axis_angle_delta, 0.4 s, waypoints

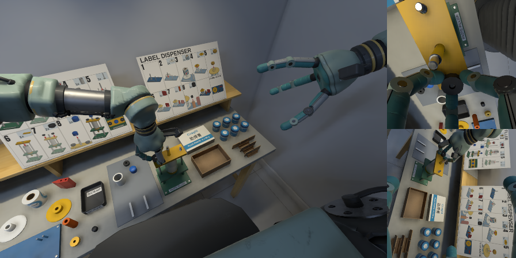R 338 -330 1272, 38 71 -60, 90 -15 40, 142, tips 0 -82 147, 71 41 147, -71 41 147. L 431 -6 1022, 0 0 -100, -94 -33 0, 25, tips 0 21 146, 16 -10 145, -19 -10 145. Base. Camera 100 -30 1499, 64 -23 -74, -34 -94 0

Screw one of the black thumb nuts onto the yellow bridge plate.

right position: 0.0 0.0 0.0; rotation: -0.83 -0.55 -0.05 0.1
left position: 0.0 0.0 0.1; rotation: 0.01 0.01 -1.00 10.6; gripper: 2.6; thumb: 0.0 0.1 0.0; index: 0.1 -0.1 0.0; middle: -0.1 -0.1 0.0
base: 0.0 0.0 0.0
